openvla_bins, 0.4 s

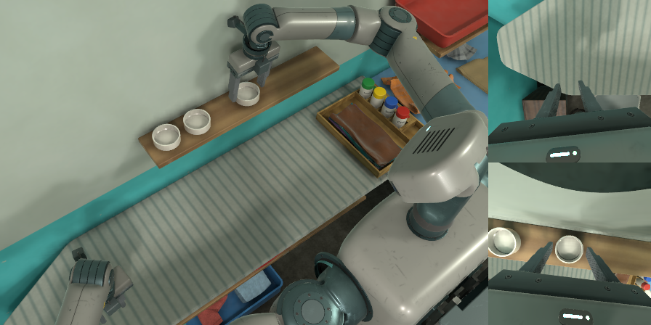R 8 -202 1352, -12 44 89, 81 -48 34, 85. L -320 355 1183, -9 50 86, 72 -56 40, 45. Base. Camera 1312, 2 -57 -82

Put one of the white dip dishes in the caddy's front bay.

128 128 128 128 127 129 162 128 128 128 128 128 128 90 128 128 128
